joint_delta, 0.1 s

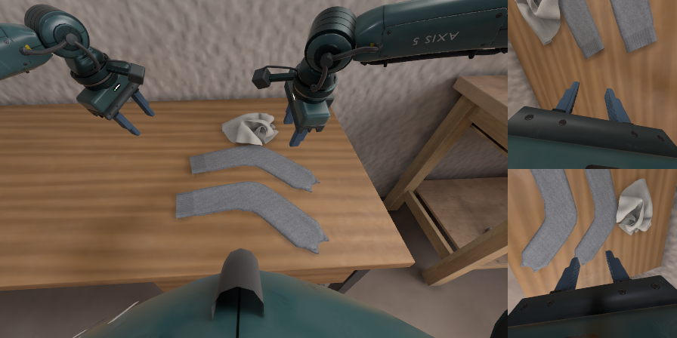R joints 119 33 -116 106 -86 64 -26, 497 -107 996, 32 8 -94, 94 11 33, 48. L joints 95 50 -89 91 -89 78 -77, 557 237 991, 26 -17 -95, -84 44 -31, 48. Torso joints 364. Base. Head -3 47. Camera 109 -4 1292, 68 -3 -73, -5 -100 0

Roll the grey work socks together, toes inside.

R478509498473525512393500 L496454488459496521436500 B500500500
